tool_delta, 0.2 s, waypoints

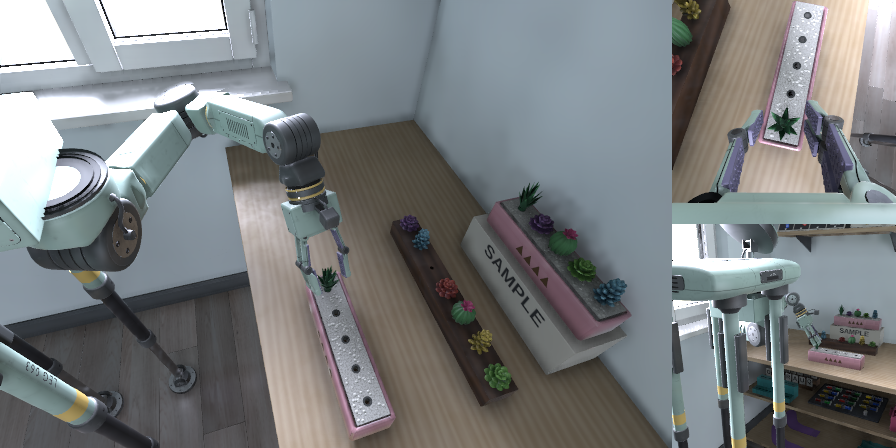R 10 553 361, 26 85 -46, -87 0 -50, 53. Base. Camera 1423, 3 75 66, 100 -4 0

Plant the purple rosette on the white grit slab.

R517486466500500502500 B499500500
